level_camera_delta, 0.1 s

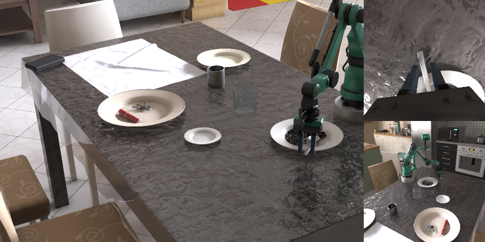R 316 845 1471, -3 100 -7, -93 0 38, 23. Camera 884, -2 45 89, 100 5 0

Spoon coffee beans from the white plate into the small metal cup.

R500500499
